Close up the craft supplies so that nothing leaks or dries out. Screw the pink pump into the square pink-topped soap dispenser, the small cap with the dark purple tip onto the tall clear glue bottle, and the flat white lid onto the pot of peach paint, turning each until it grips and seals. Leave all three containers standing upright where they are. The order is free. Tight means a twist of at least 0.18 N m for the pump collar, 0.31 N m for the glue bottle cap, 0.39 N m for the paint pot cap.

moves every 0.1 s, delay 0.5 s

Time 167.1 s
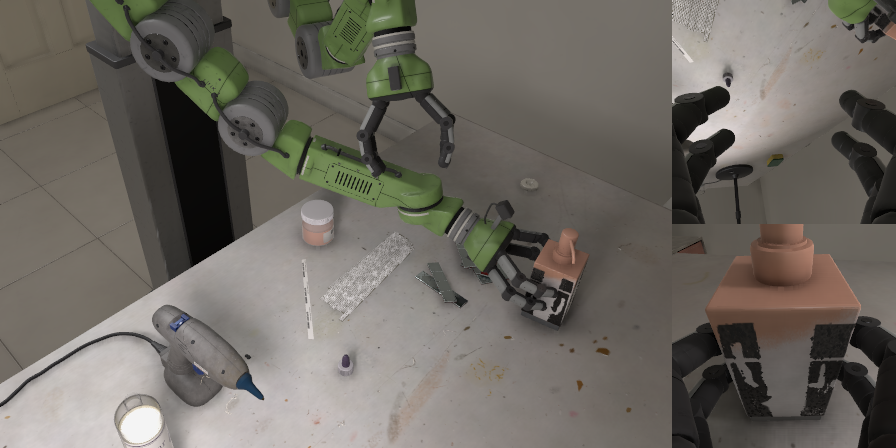C541 R588679424581526447445500416059t519463646i518538646m482538646r482463646e467633473 L529629436517586452596475488080t518548647i518452647m482452647r482548647e496625520

Ri502465490m502464489r502534491
Ri502465490m502464489r502534491
Ri502465490m502464489r502534491 L499500500
Ri502465490m502464489r502534491
Ri502465490m502464489r502534491
Ri502465490m502464489r502534491
Ri502465490m502464489r502534491
R499499500i502465490m502464489r502534491
Ri502465490m502464489r502534491
Ri502465490m502464489r502534491
Ri502465490m502464489r502534491
Rt499522494i502470492m502469491r502529493
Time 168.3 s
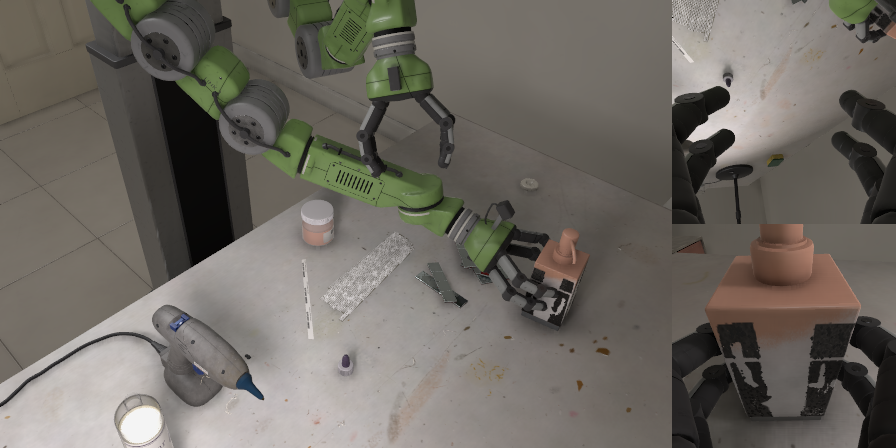C541 R588679424581526447445500416059t519463646i518538646m482538646r482463646e468632472 L529629436517586452596475488080t518548647i518452647m482452647r482548647e496625520

Rt500509499i501487499m501487498r501513499
Rt501500500i500500501m500500501r500500501
Rt500499500i500501500m500501500r500499500
Rt500499500i500501500m500501500r500499500
Rt500498500i500502500m500501500r500498500
Rt500496500i500504500m500504500r500496500
Rt500490500i500509500m500509500r500490500
Rt500492501i500507500r500492500
Rm500505500
R498498501t500499500 Lt500498500i500501500m500502500r500499500
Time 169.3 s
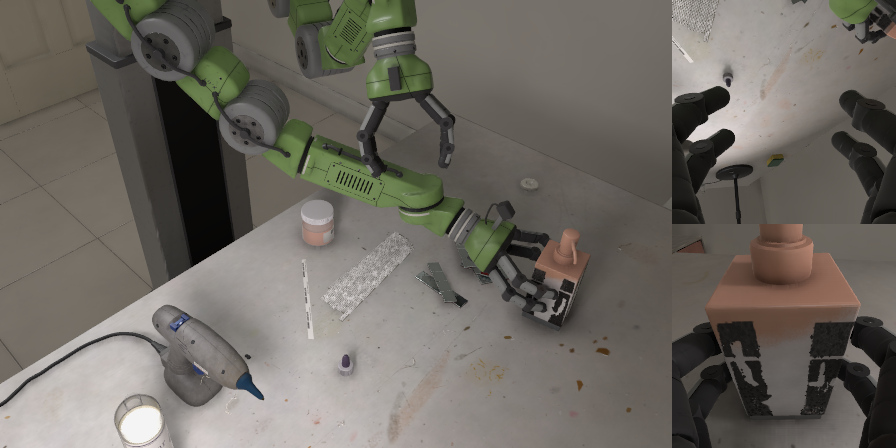C541 R588679424581526447445500416064t519460646i518540647m482540647r482460647e468632472 L529629436517586452596475488080t518548647i518452647m482452647r482548647e496625520

R490495506 Lt500493500i500507500m500507500r500493500
R479491513 Lt500488500i500512500m500512500r500488500
R468482515500500498500 Lt500489500i500512500m500512500r500488500
R461471511499500495500 Lt500489500i500512500m500512500r500488500
R467461487499499490500 Lt500489500i500512500m500512500r500488500
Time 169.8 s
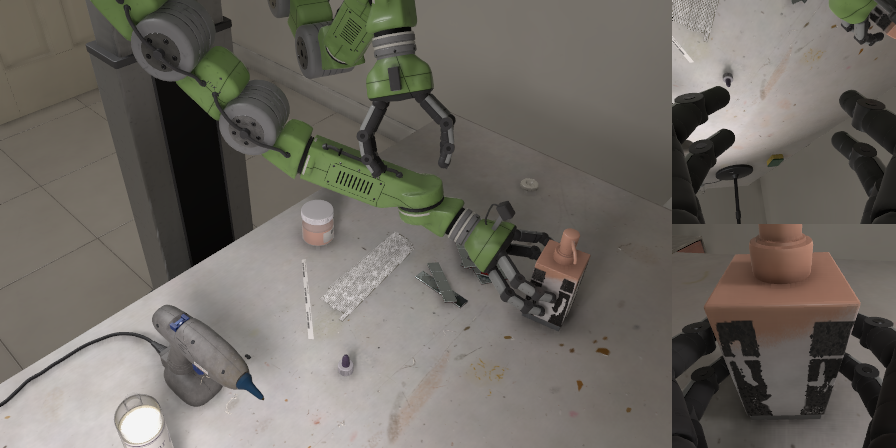C541 R588679424581526447445500416081t519451647i518548647m482549647r482451647e468632472 L529629436517586452596475488080t518548647i518452647m482452647r482548647e496625520

R479452456499498484500 Lt500495499i500507499m500507499r500493499
R486449436498497481500 Lt500499500i500501500m500501500r500499500
R486451430498497481500t500503500i500499500m500499500r500501500 Lt500499500i500501500m500501500r500499500
R482455437497496484500t500506500i500496500m500495500r500504500 Lt500491498i500513497m500513497r500487497
R478460449497496487500 Lt500499500i500501500m500501500r500499500
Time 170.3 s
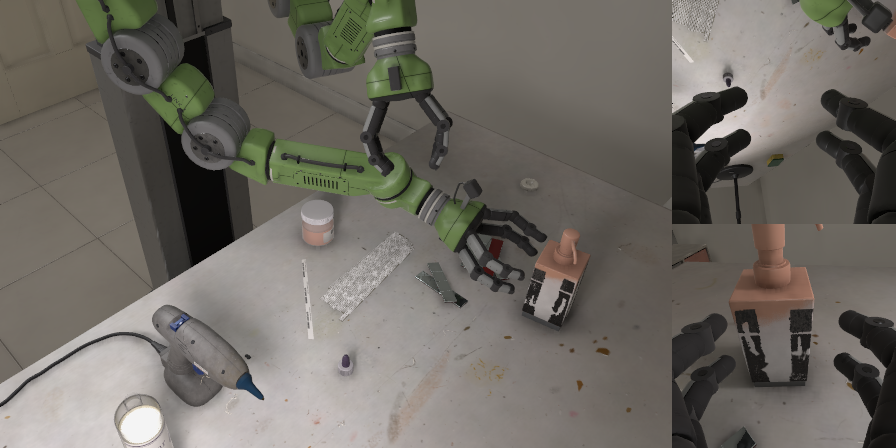C541 R574670429582522448446502416081t519451646i518548647m482549647r482451647e450643477 L529629436516586452596475488050t518533647i518467647m482467647r482533647e496625520

R474464455497496489500i500496500m500496500r500504500 Lt500498500i500503500m500503500r500497500
R466461451496495489500t499500500m500497500 Lt500502501i500496501m500496501r500504501
R456458445495493488500t500506500i500489499m500489499r500511499 Lm500498501
R445459446494492490500t500501500i500499500m500499500r500501500
R437463451494491493500r500499500e482486468 Le501501499
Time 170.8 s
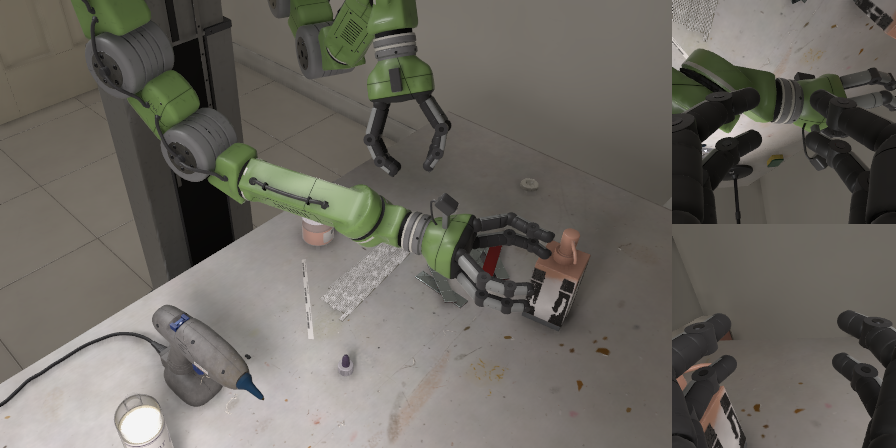C541 R566645396588494453454516412075t519455646i518546647m482546647r482453647e445642467 L529629436516586452596475488030t518524645i518478645m482478645r482523645e496625520

R429467458494491495500i500504500
R423472465493491498500
R419479473493491502500
R416485479494491505500
R414492485496493507500
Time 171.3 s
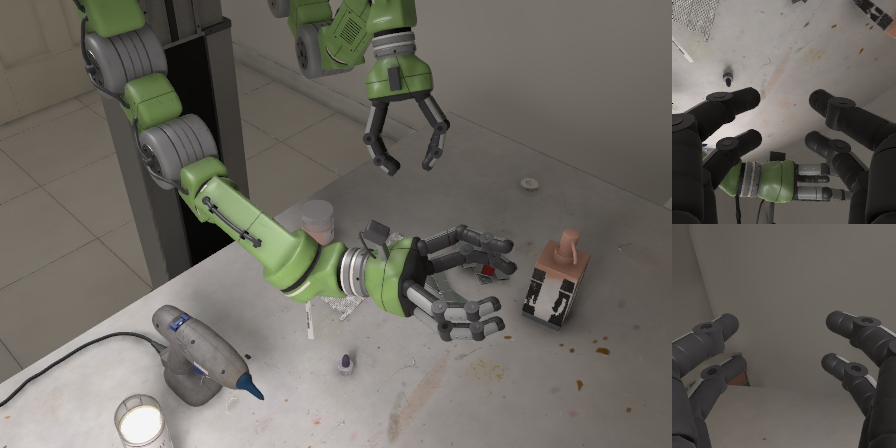C541 R539621365590472467471515406067t518458646i518541647m482541647r482458647e438634449 L529629436516586452596475488035t518526646i518474646m482474647r482526646e496625520

R413498491497494510500
R413503497497495512500
R413507502498496514500
R415511507500497516500
R419513510501499517500
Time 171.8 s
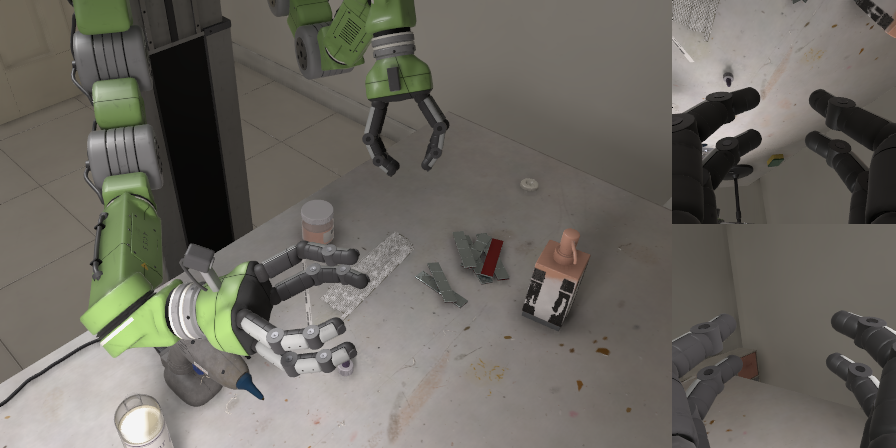C541 R494612350595475484485505401069t518458646i518543647m482542647r482457647e421629437 L528629436517586452596475488035t518526646i518474646m482474647r482526646e496625520

R429514510501500515500
R440512510501500513500 L500499501500499500500
R456508508501500510500 L499501499501493505500
R471506506501500507500 L497502496503484510500
R486503503 L495504491506473515500
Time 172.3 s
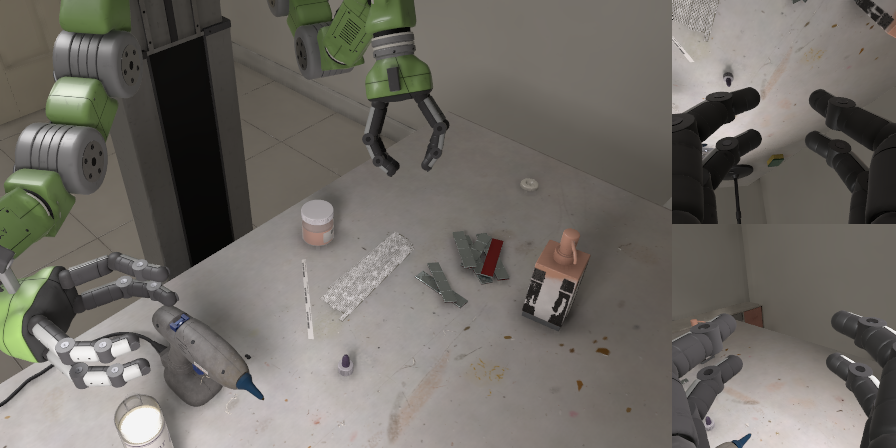C541 R451617350599498489489500401069t518458646i518543647m482542647r482457647e405626433 L528629436517586452596475488035t518526646i518474646m482474647r482526646e496625520

R496500502 L493505488508464520500
L492506485509456521500
L492507484511449520500
L489506482510446518500
L487506480508444515500
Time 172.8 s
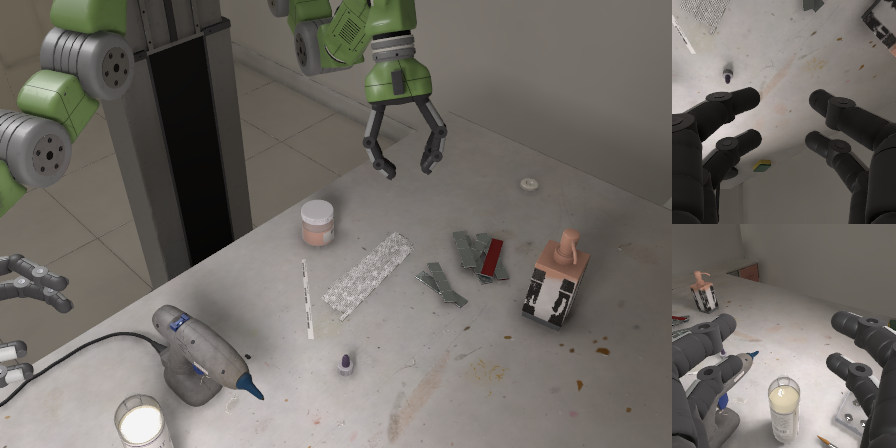C541 R425623354598517488488500401069t518458646i518543647m482542647r482457647e392621433 L527630434515589458599485504035t518526646i518474646m482474647r482526646e496623518

L486505477506442511500
Re500500499 L485504475503441508500e498473472
L483504474501441506500e497482472
L483504474501441505500e497489471
Re500502498 L484504473501442504500e497489470
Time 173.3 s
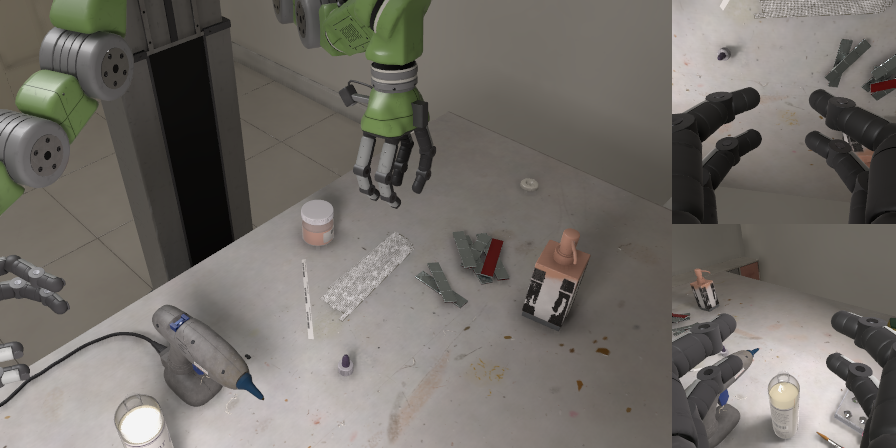C541 R425623354598517489488500401069t518458646i518543647m482542647r482457647e392621433 L522634425506599485558509581035t518526646i518474646m482474647r482526646e498603505

Re500499498 L484504473501442504500e496487470
Re500496498 L485503475501447503500e496486472
Re500497498 L487503479501454502500e496484476
Re500491498 L490502485500464501500e496486482
L493502491500475500500e497487487
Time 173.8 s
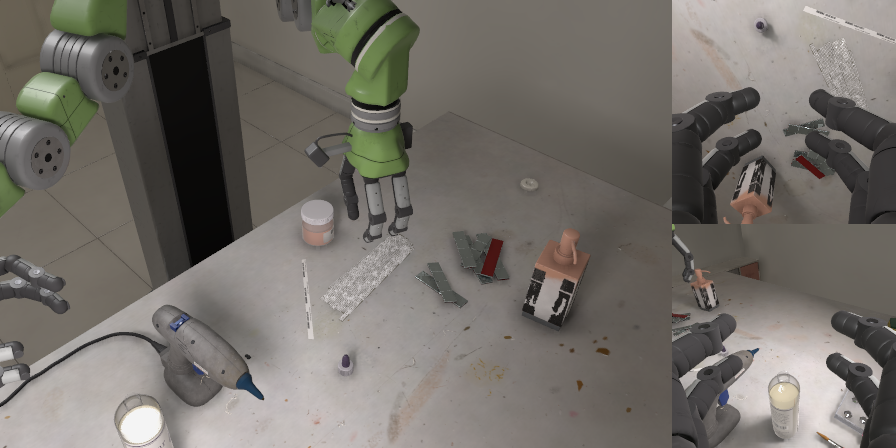C541 R425623354598517489488500401069t518458646i518543647m482542647r482457647e392622433 L514636410502600496452505588035t518526646i518474646m482474647r482526646e496589489

L496502496500486500500e498490493
hold
hold
hold
hold
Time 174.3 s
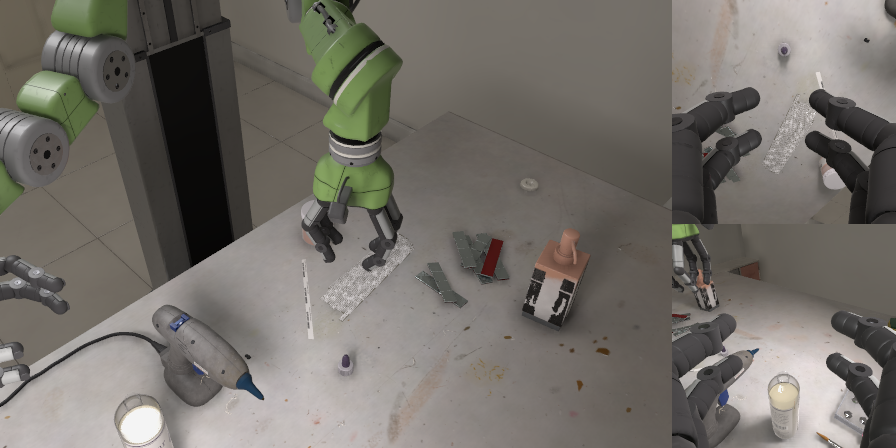C541 R425623354598517489488500401069t518458646i518543647m482542647r482457647e392620433 L507637398500600500402500522035t518526646i518474646m482474647r482526646e495580476

L500499503
R501499502
R502499503
hold
hold
hold
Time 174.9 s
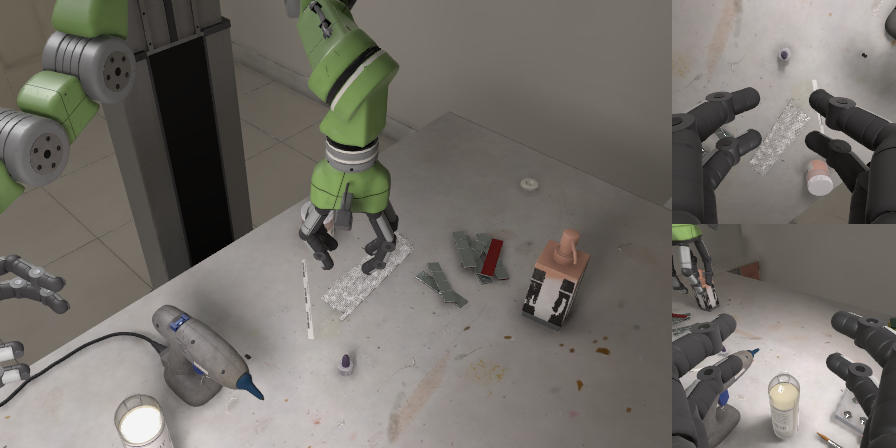C541 R425623354598517489488500401069t518458646i518543647m482542647r482457647e392620433 L506638397500600500401500514035t518526646i518474646m482474647r482526646e494577474

hold
R500503502 L500503503
R500509502e500505499 L500509503e500510499
R500515502e500511498 L500515503e500516499
R500519501e500515498 L499520503e500518500
R500517501e500515498 L499517502e499516500
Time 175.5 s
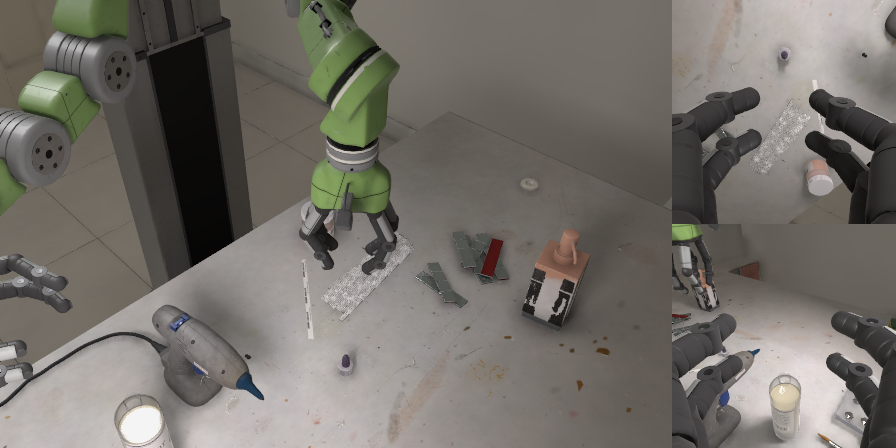C541 R425623354598517489488500401069t518458646i518543647m482542647r482457647e392621433 L506638397500600500401500514035t518526646i518474646m482474647r482526646e494577474

R500515501e500515498 L500516503e500515499
R500514502e500515498 L500514503e500514500
R500513502e500514499 L500513503e500514500
R500513502e500514498 L500513503e500514499
R500514502e500515498 L500514503e500514500
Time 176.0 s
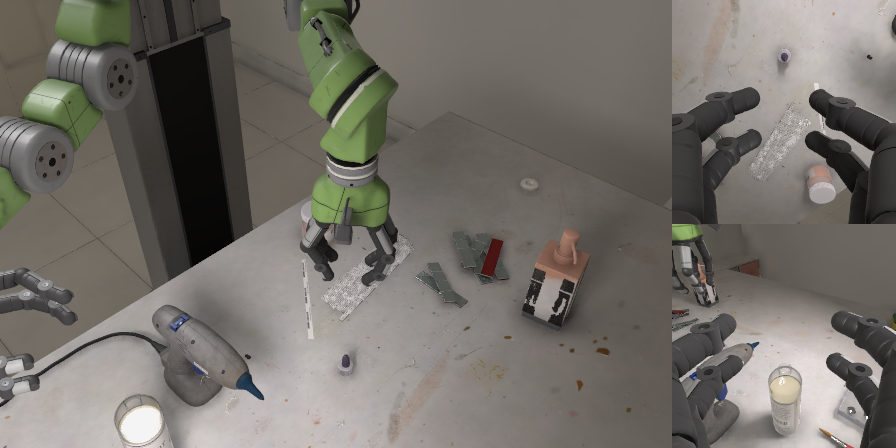C541 R425630354598517489489500401069t518458646i518543647m482542647r482457647e392625433 L506645397500600500401500514035t518526646i518474646m482474647r482526646e494583474

R500515502e500515498 L500515503e500514500
R500514501e500514498 L499514503e500513499
R500513501e500514498 L499513503e500513499
R500512502e500514498 L500513503e500514499
R500513502e500514499 L500514503e500514499
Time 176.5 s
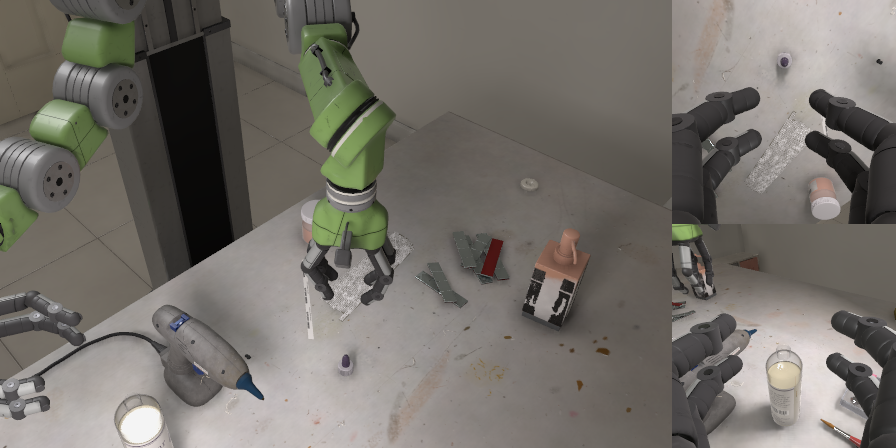C541 R425639354598517489488500401069t518458646i518543647m482542647r482457647e392635433 L507654397500600500401500515035t518526646i518474646m482474647r482526646e494594474

R500514502e500514498 L500514503e500514499
R500513501e500514498 L500513502e500513499
R500513501e500514498 L500513502e500514499
R500513502e499515498 L499514503e500515499
R500515502e500515499 L499515503e499515500
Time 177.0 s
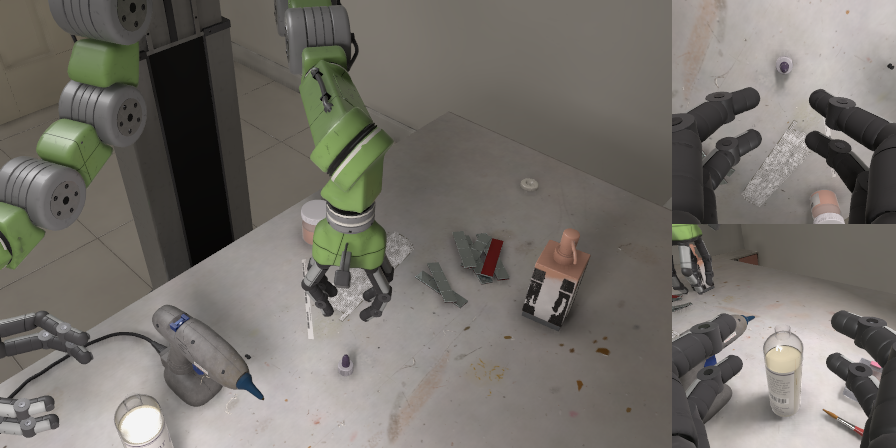C541 R425648354598517489488500401069t518458646i518543647m482542647r482457647e392643433 L506662397500600500401500515035t518526646i518474646m482474647r482526646e494602474

R500514502e500514499 L500514503e500514499
R500513501e500513498 L500512503e500513499
R500512501e500513498 L500513503e500513499
R500512502e500513498 L500513502e500513499
R500511502e499514498 L500511502e500512499
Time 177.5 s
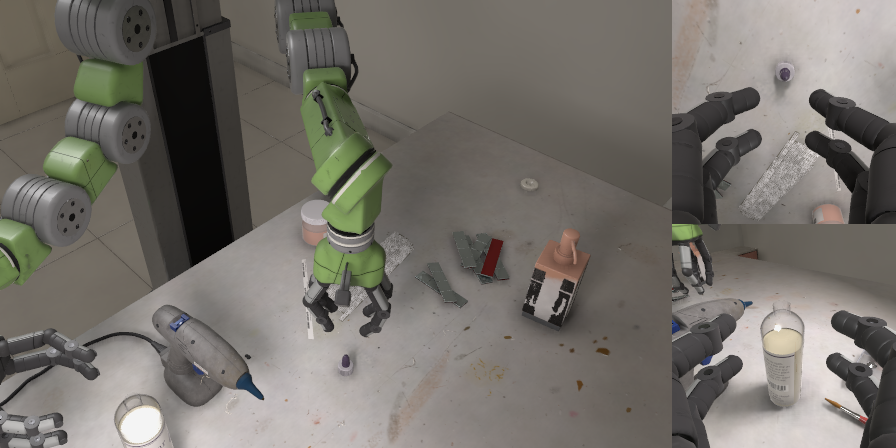C541 R425655354598517489489500401069t518458646i518543647m482542647r482457647e392650433 L506670397500600500401500515035t518526646i518474646m482474647r482526646e494609474

R500507501e499512498 L500506503e500509499
R500501501 Le500503500
Re499500498 Le500499499
Re499500498 Le500499499
hold
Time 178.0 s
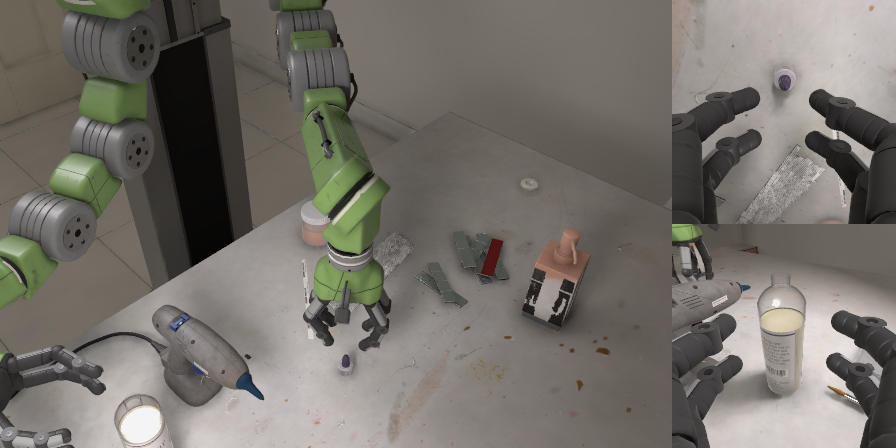C541 R425663354598517489488500401069t518458646i518543647m482542647r482457647e392658433 L506678397500600500401500515035t518526646i518474646m482474647r482526646e494617474

hold
R507503501500500501500 L499508504
R516506501 L499517505
R523508500 L500522504499500500500
R527510499 L501522503
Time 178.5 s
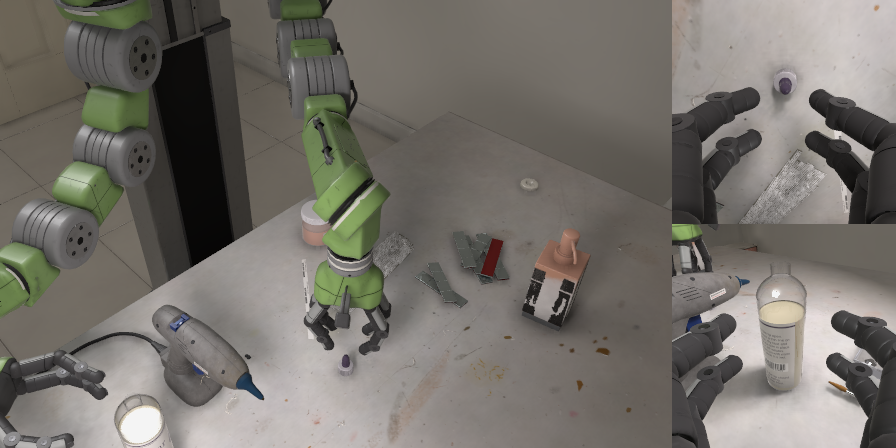C541 R425665354598517489488500401069t518458646i518543647m482542647r482457647e392661433 L507679397500600500401500515035t518526646i518474646m482474647r482526646e494619474

R526509499 L500519503
R522506499 L500513502
R517504499 L499507502
R512503500
R506501501
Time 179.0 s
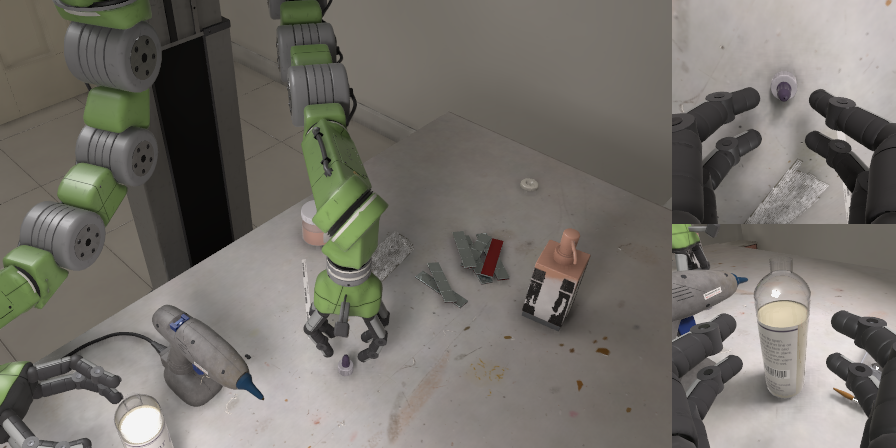C541 R431667354598518489489500401069t518458646i518543647m482542647r482457647e395663434 L506685398500600500401500514035t518526646i518474646m482474647r482526646e494624475

hold
hold
Rt500503500i500497500m500497500r500503500 Lt500498500i500502500m500502500r500498500
Rt500509500i500492500m500492500r500508500 Lt500492500i500508500m500508500r500493500
Rt500512500i500488500m500488500r500512500 Lt500489500i500511500m500512500r500489500
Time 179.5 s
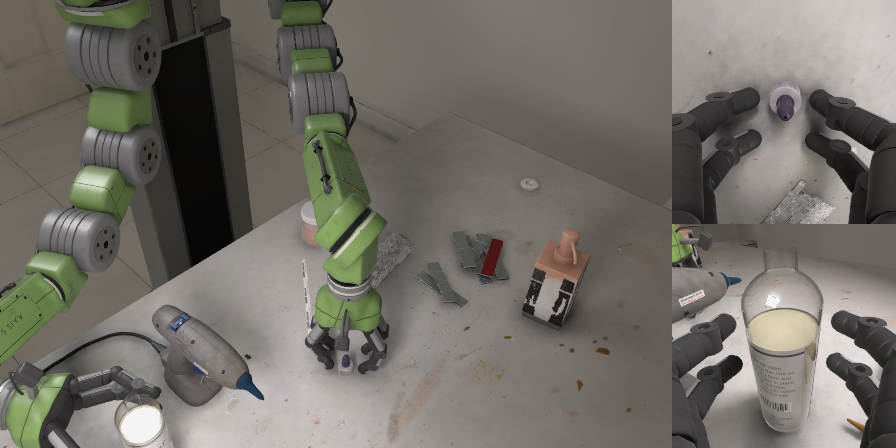C541 R443671353598518489489500401069t518458646i518543647m482542647r482457647e400666435 L507692398500600500401500514035t518526646i518474646m482474646r482526646e494627475

Rt500512500i500488500m500488500r500512500 Lt500490500i500510500m500511500r500489500
Rt500502500i500496500m500496500r500504500 Lt500495498i500508497m500508497r500492497
Rt500510498i500486497m500486497r500514497 Lt500488494i500521491m500517492r500483492
Rt500519494i500472491m500472491r500527491 Lt500479489i500532483m500526485r500474485
Rt500526491i500464486m500464486r500536486 Lt500478489
Ri500466487r500534487 L500499503t500479490i500530485m500517491r500484492
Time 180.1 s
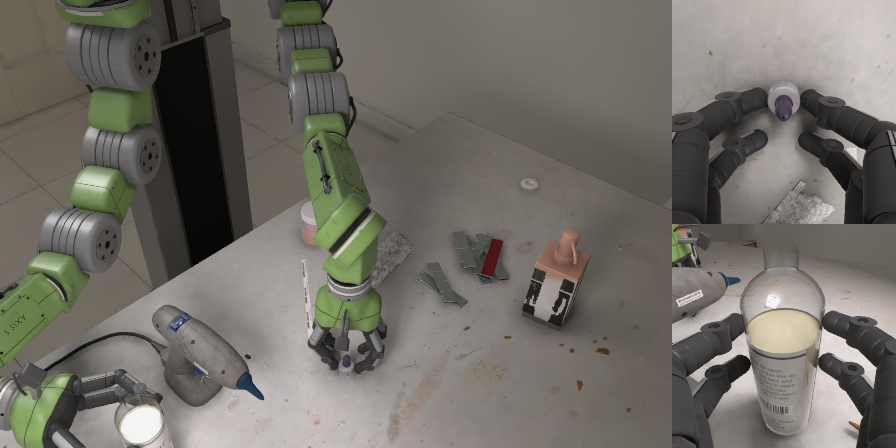C541 R443671353598518489488500401050t518467647i518534647m482534647r482466647e400666435 L507692398500600500401500515021t518518647i518481647m482481647r482518646e494627475

Rm500467487 Lt500485495i500521492m500508498r500493498
Rt500523492 Lt500489497i500516495m500503500r500498500
Lr500497499
Lt500489496
R500498501 Lt500490496i500515494m500503499r500497499
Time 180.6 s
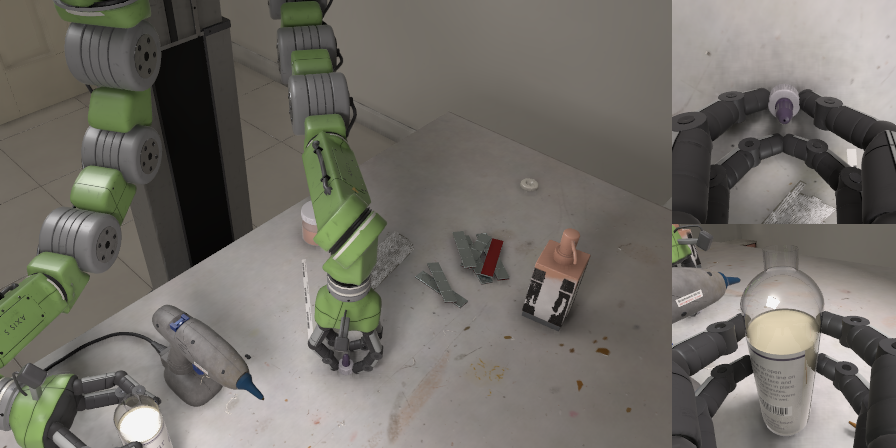C541 R443671353598518489488500401043t518471646i518530646m482530646r482470646e400666435 L506692398500600500401500515017t518516645i518483645m482494641r482505641e494627475

R500495501 L500496503i500515495m500502499r500498500
R500489501e500490499 L500490503t500491496i500514495e500490499
R500482501e500481499 L500483502m500501499r500498499e500481498
R500476502e500476499 L499476502r500499499e500475498
R500471502e500475499 L499473504t500491497i500513495e500474499
R500469502e500474498 L500470503i500514495m500502499r500498499e500473499
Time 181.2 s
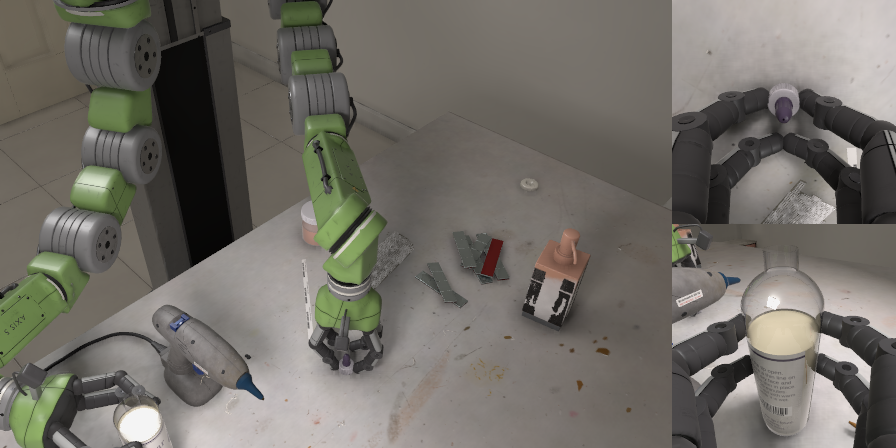C541 R443671353598518489488500401043t518471646i518530646m482530646r482470646e400666435 L506692398500600500401500514018t518517646i518483646m482494643r482506642e494627475

R500472502e500475498 L500473503t500490496i500515494m500503499e500475499
R500475501e500477498 L500475503e500475499
R500476501e500477498 L500477503e500476499
R500476502e500477499 L500477503i500514495e500476499
R500477502e500477499 L499477503e500477499
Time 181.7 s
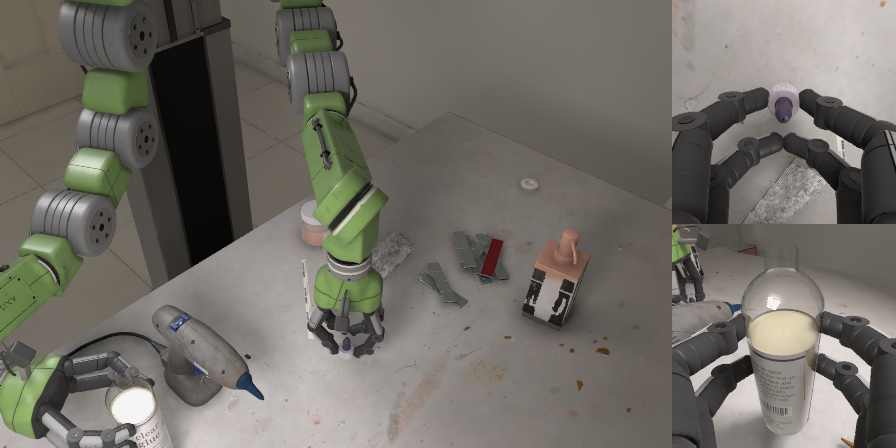C541 R443659353598518489488500401043t518471646i518530646m482530646r482470646e400657435 L506681398500600500401500514018t518517646i518482646m482493643r482507643e494618475

R500477502e500477498 L499477503e500477498
R500477502e500478498 L500478503e500477498
R500478502e500479498 L500478503e500478499
R500480502e500479498 L500480503e500479499
R500484502e500480499 L500485503e500481498
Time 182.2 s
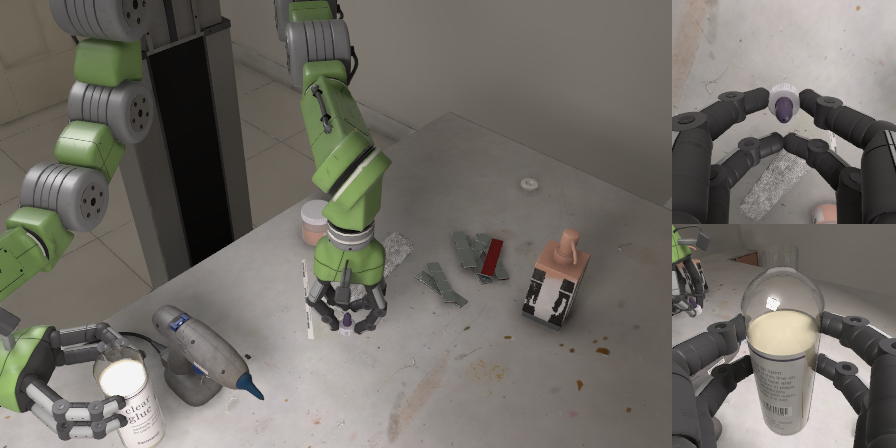C541 R443647353598518489488500401043t518471646i518530646m482530646r482470646e400644435 L507667398500600500401500514018t518517646i518483646m482493643r482507642e494605475

R499490501e500487498 L500491503e500487498
hold
R500498502
hold
hold
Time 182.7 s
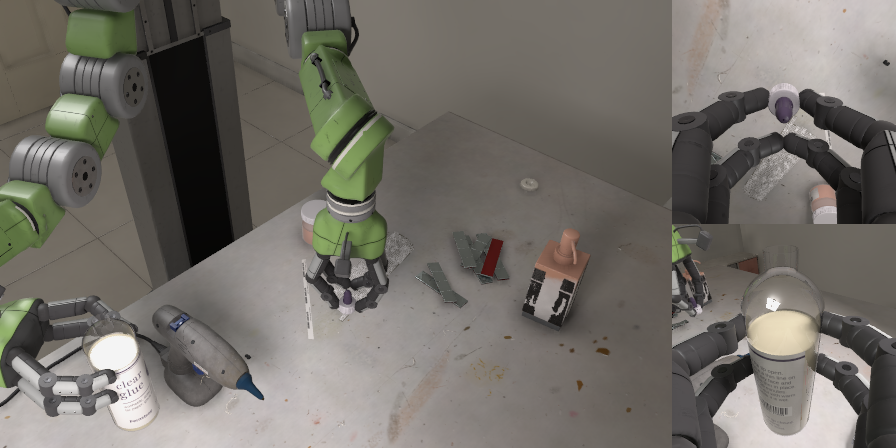C541 R443635353598518489489500401043t518471646i518530646m482530646r482470646e400630435 L507656398500600500401500514018t518517646i518483646m482493643r482507642e494592475

hold
R496501509 L499490503
R491506517 L499481503
R486510524 L499472503
R484512529 L499466504
R481515534 L494459507e497487500
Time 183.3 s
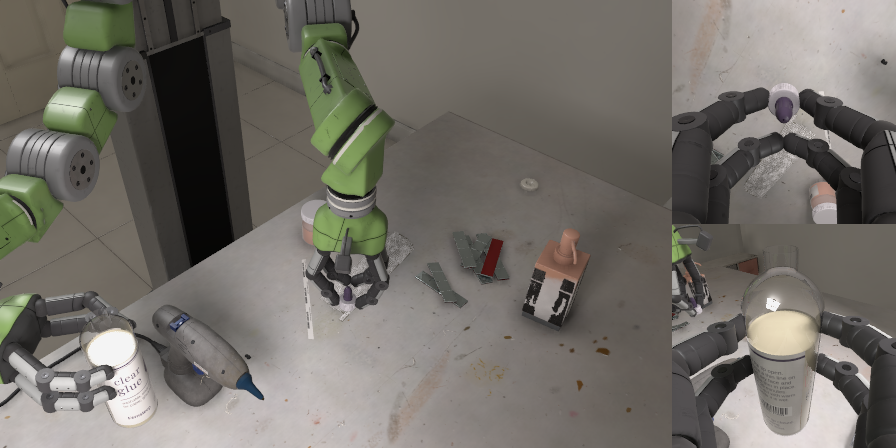C541 R443635353598518489488500401043t518471646i518530646m482530646r482470646e400629435 L507655398500600500401500514018t518517646i518483646m482493643r482507642e494591475

R479518539 L487458511
R478519541 L474466517t500489496i500516494m500504498r500496498
R478519541 L463477524t500487495i500519493m500507497r500493497
R483519543 L456490527501499500500t500485494i500522491m500510496r500490496e478510518
R491519545e508511531 L454500528t500483492i500525489m500512494r500488494
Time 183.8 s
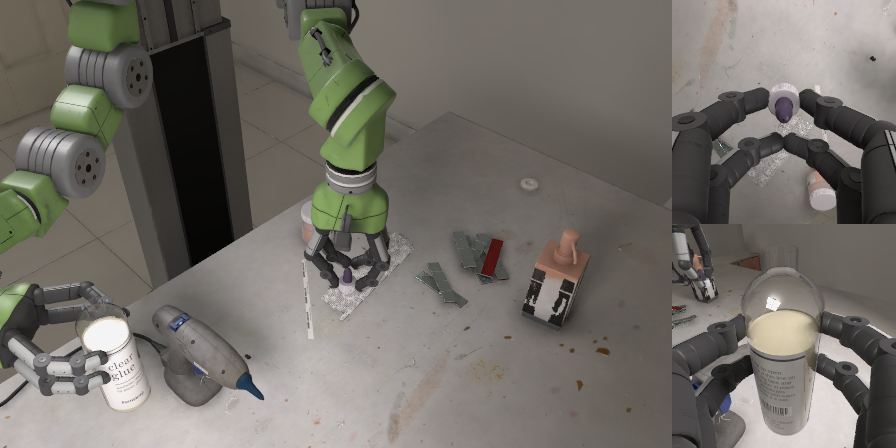C541 R437639362598518488488500401043t518471646i518530646m482530646r482470646e399634443 L506645398500600499401500515018t518517646i518483646m482493643r482507642e494585475

R503517545e514512534 L454504528501499500500t500481491i500527487m500514492r500486492
R513515545 L454505528t500479490i500529486m500516491r500484491
R520512545 L454505528t500480491
R523512544 L454506528501499500500
R523512542 L453505528e480509518
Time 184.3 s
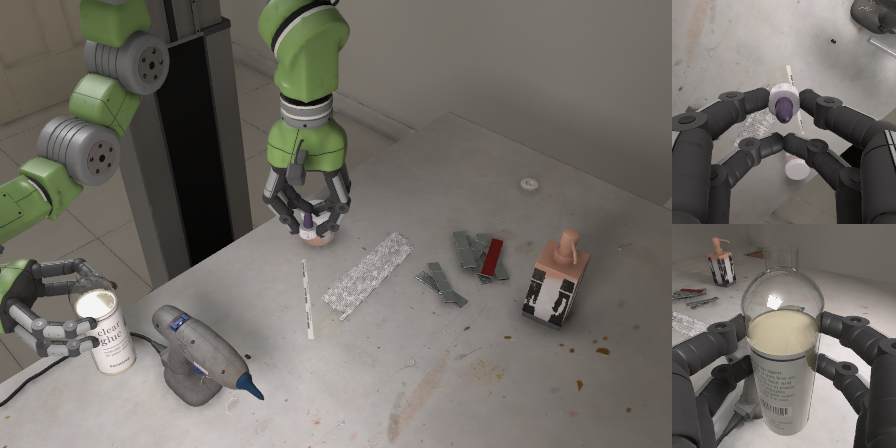C541 R426650383598518488488500401043t518471646i518530646m482530646r482470646e400639460 L491630406500600499401500514018t518517646i518483646m482494642r482506642e486585483

R522512540 L453506527501499501500e481511516
R519513535 L457509525e483509516
R515514527e509499514 L463512522e486509514
R509516517e507498512 L475519515t500486494i500521491m500508496r500492496e491511510
R504516508 L487523508t500491497i500513495m500501500r500499500
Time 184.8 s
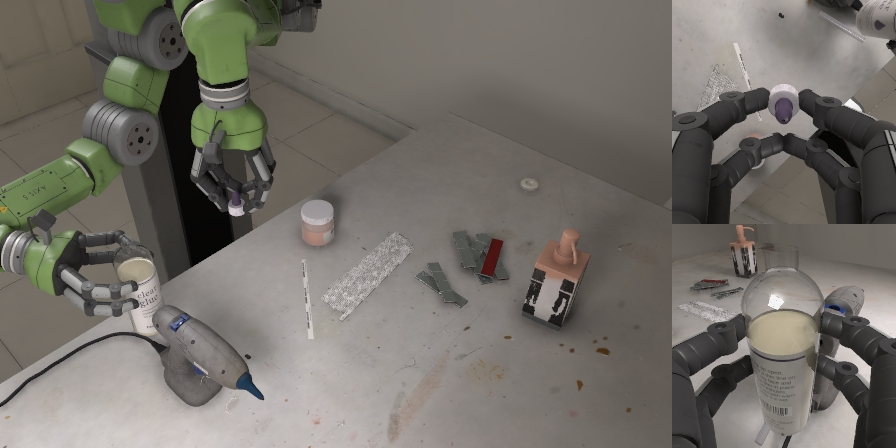C541 R433658407598518488488500401043t518471646i518530646m482530646r482470646e411644481 L466632420501600499401501513017t518516646i518483646m482495642r482505642e474591495

R502514503 L495521504
R501510501 L499515502
R500505501 L500508501
hold
hold
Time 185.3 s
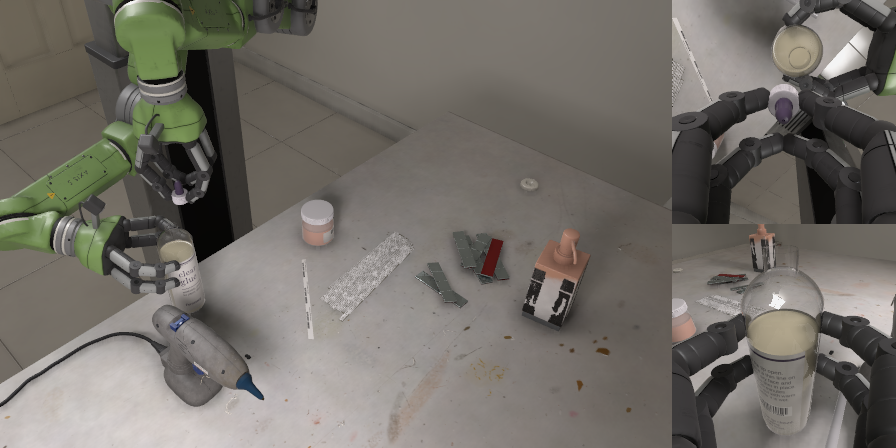C541 R441666423598518488488500401043t518471646i518530646m482530646r482470646e419644495 L445638432500600499401500512017t518516646i518483646m482494642r482505642e466597503

R500499502 L500499502
hold
L500500500
L499501498
L499501497
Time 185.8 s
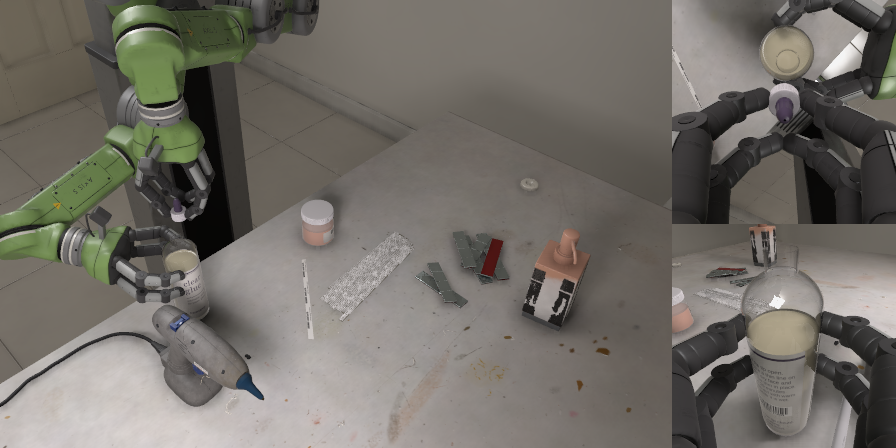C541 R442671423598518489488500401043t518471646i518530646m482530646r482470646e419645495 L444646432500600500401500512018t518517646i518483646m482493643r482507643e466601504

L499502496
L499502496i500512495m500501499r500499499
L499502497
L499502497
L499502497
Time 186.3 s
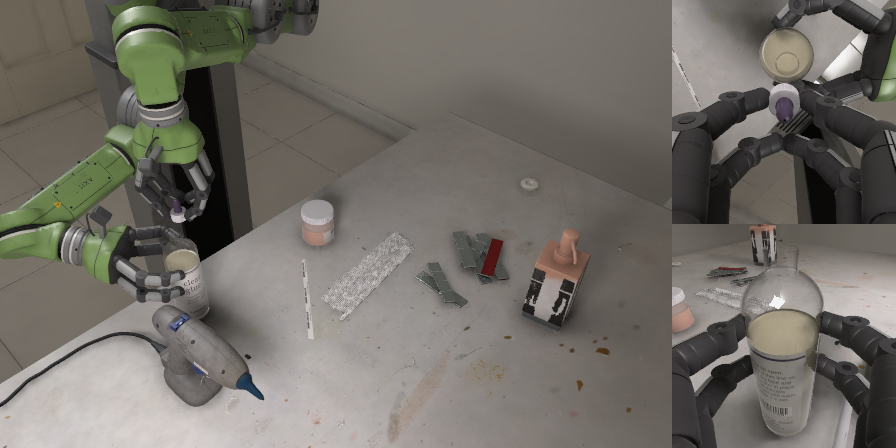C541 R442671423598518489488500401043t518471646i518530646m482530646r482470646e419645495 L444646432500600500401500512018t518517646i518483646m482493643r482507643e466601504

L499502497i500514495m500503499r500498499
L499502497
L499502497
L499503498
L500504500
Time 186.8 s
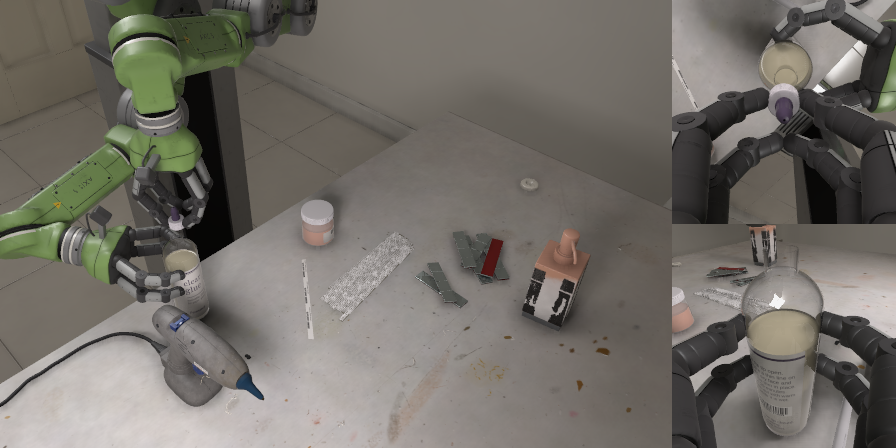C541 R442671423598518489488500401043t518471646i518530646m482530646r482470646e419645495 L443648429500600500401500512018t518517646i518482646m482493643r482507642e465601501

L500504501
L500504502
L500503502
L500503501
L500502501
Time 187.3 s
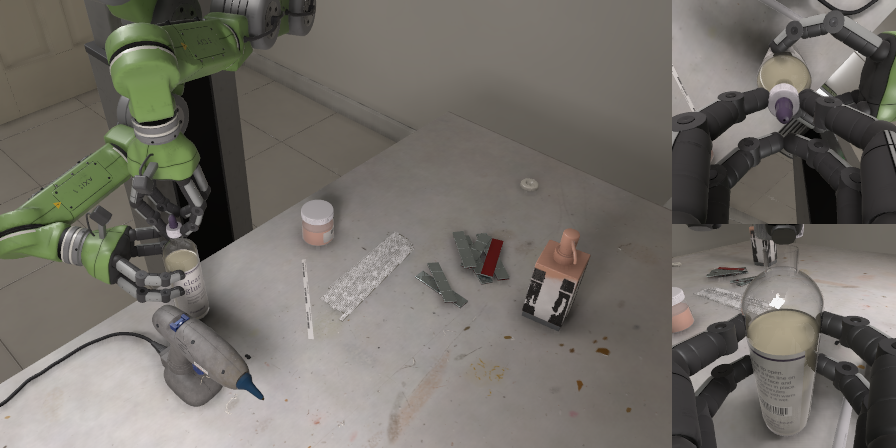C541 R442671423598518489488500401043t518471646i518530646m482530646r482470646e419645495 L443649427500600500401500512018t518517646i518483646m482493643r482507642e464601499

L500501501
L500501501
L500501502
L500501502t500489496i500515495m500504499r500496499
Lt500487495i500519493m500507497r500493497
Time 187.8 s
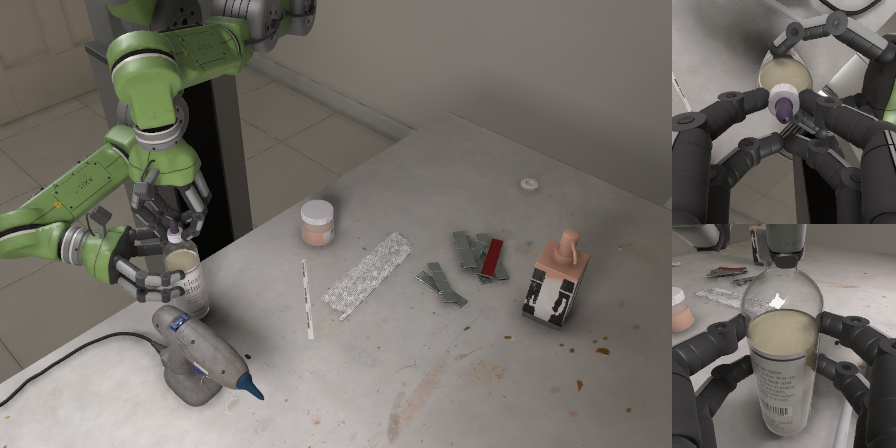C541 R442671423598518489488500401043t518471646i518530646m482530646r482470646e419645495 L443652427500600500401500512018t518517646i518483646m482493643r482507642e465603500

Lt500485493i500522491m500509495r500490495
Lt500484493i500523491m500511495r500489495
L501501501500506500500t500481491i500527488m500514492r500486493
L503501501500518500500t500480491i500529487m500516492r500484492
Re500499500 L505501500500531499500e501509497
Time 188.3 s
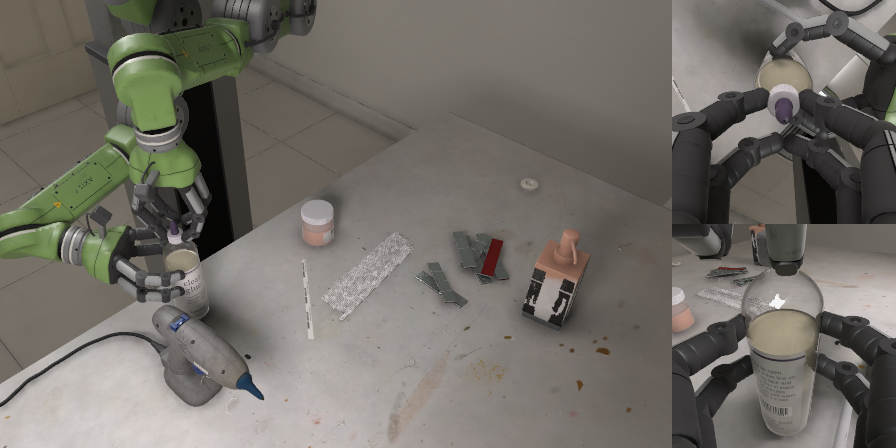C541 R442671423598518489488500401043t518471646i518530646m482530646r482470646e419645495 L443652427500600500401500512018t518516646i518483646m482494643r482507642e465603500

Re500498499 L506501499500542499500i500528487m500515492r500485492e501511495
Re500498499 L506501498500549500500e501510494
L505501497501552500500
L505501496500552499500
L503501494500553500500t500481491i500527487m500514492r500486492
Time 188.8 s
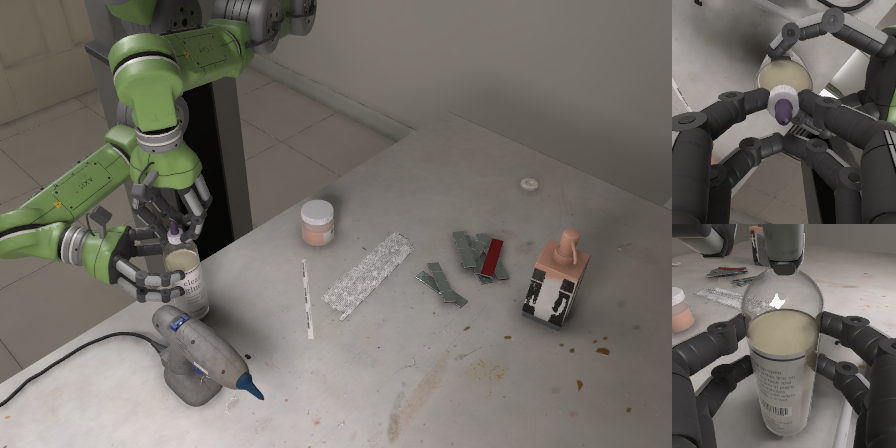C541 R442671423598518489488500401043t518471646i518530646m482530646r482470646e419645495 L443652427500600499404500529016t518516646i518483646m482495642r482505642e465605499

L502501494500553500500
L501501494500553499500
L499501495500553499500
L498501495500552500500
L496501495500552500500
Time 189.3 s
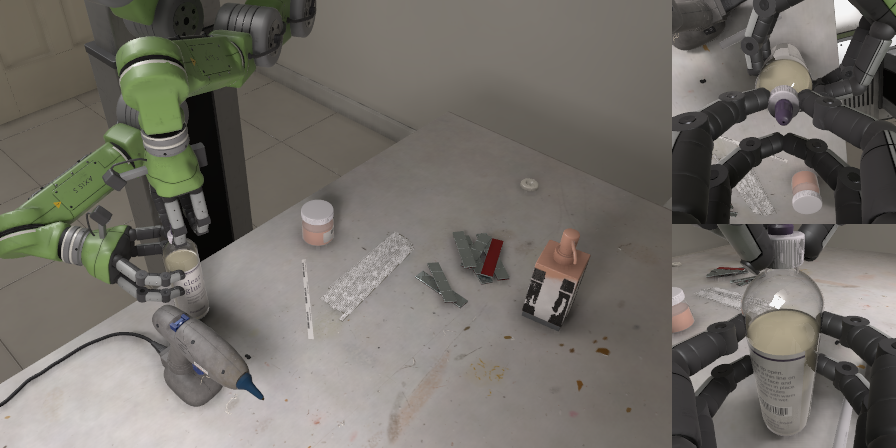C541 R442671423598518489488500401043t518471646i518530646m482530646r482470646e419644495 L446653425500600499457501590016t518516646i518483646m482495642r482505642e465609497

L495501496500553499500
L494501497500553499500
L494501499500553500500
L493501500500552500500
L493501501499553500500
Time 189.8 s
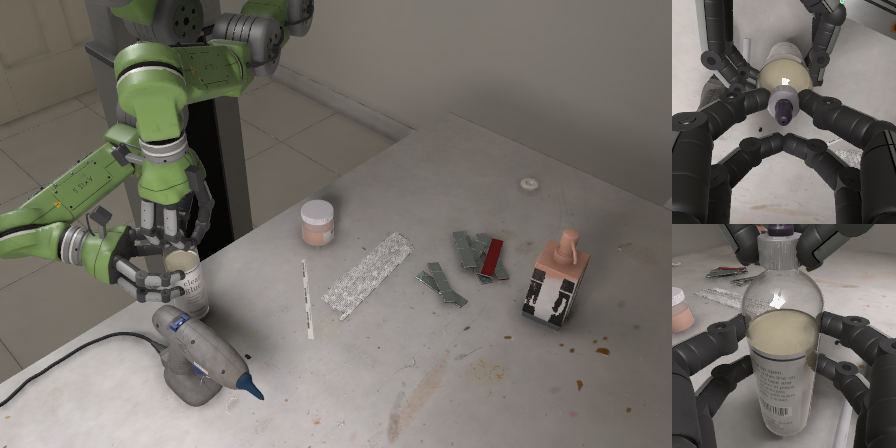C541 R442671423598518489488500401043t518471646i518530646m482530646r482470646e419644495 L446653421500600500551500586017t518516646i518483646m482495642r482505642e465611493

L493501503500553500500e497502501
L493501504500553500500e497499502
Re500504500 L494501505500553500500e497499504
L495501507500552500500e498500505
L496501508500552500500e499502504
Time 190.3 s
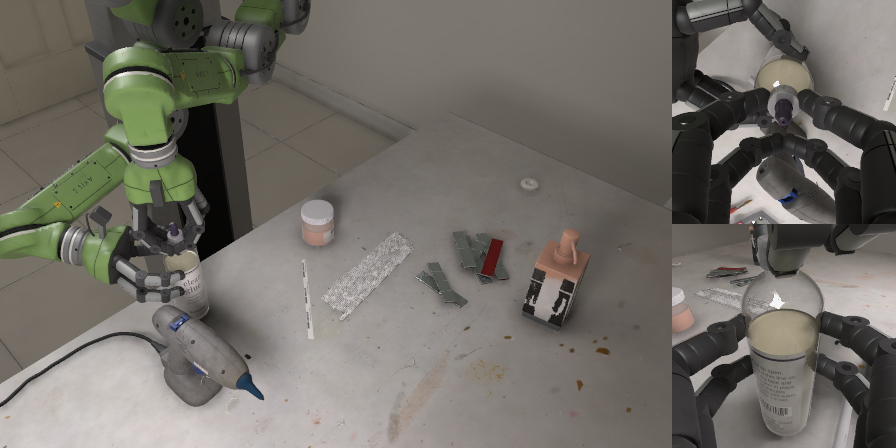C541 R442671423598518489488500401043t518471646i518530646m482530646r482470646e419644495 L442653419500600500600500505017t518516646i518483646m482495642r482505642e463613490

Re500500499 L497502508500553500500e500501506
Re500502500 L498501508500552500500e501499507
Re500502500 L500501509500552500500e501499507
Re500502500 L501501508500550500500e502500507
L502501508500547500500e502504504
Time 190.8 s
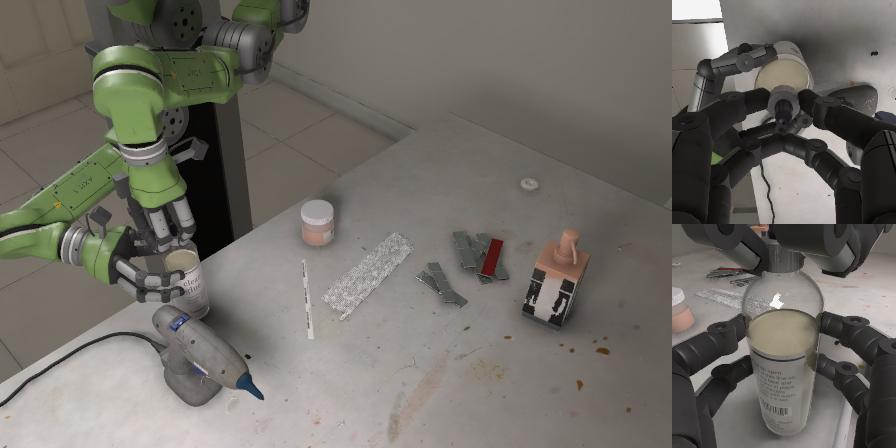C541 R442671423598518489488500401043t518471646i518530646m482530646r482470646e419645495 L439653420500600500560500420016t518516646i518483646m482495642r482505642e461613491

L503501507500541500500e502507502
L503501505500533500500e502506502
Re499498499 L502501504500522500500
L501501503500510500500
hold
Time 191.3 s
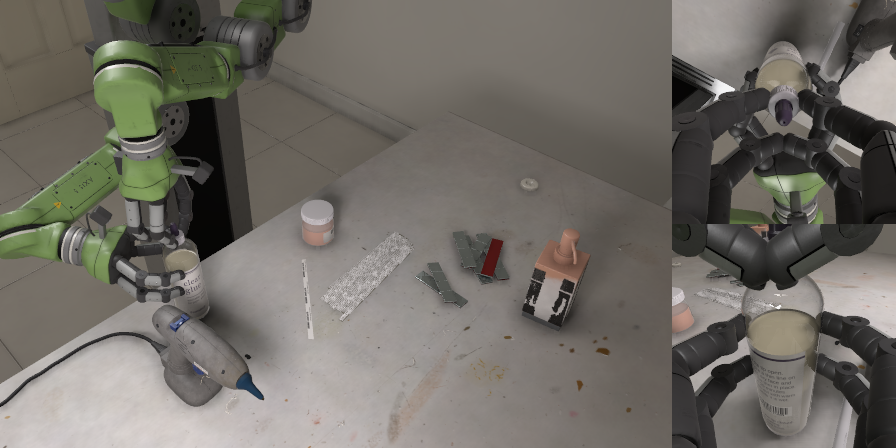C541 R442671423598518489488500401043t518471646i518530646m482530646r482470646e419645495 L439653424500600500468500405016t518516646i518483646m482495642r482505642e461613495

hold
Lt500485494i500521491m500511494r500489494
L500501501t500495498i500508498m500504498r500496498
Lt500501500i500499500m500499500r500501500
Lt500501500i500499500m500499500r500501500
